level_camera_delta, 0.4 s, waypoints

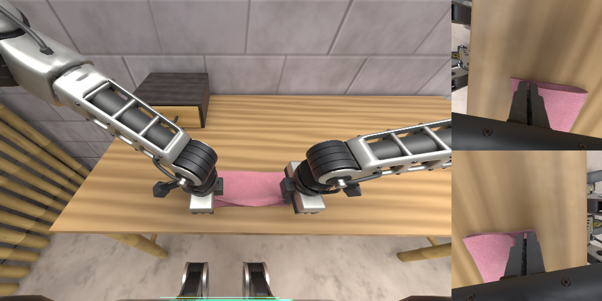R 176 409 183, 0 99 13, 1 13 -99, 3. L -50 408 183, 1 99 14, -1 -14 99, 3. Base. Head 0 48. Camera 1235, 0 74 67, 100 0 0

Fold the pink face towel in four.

R500500497500500500514 L499500496500500500514 B500500500
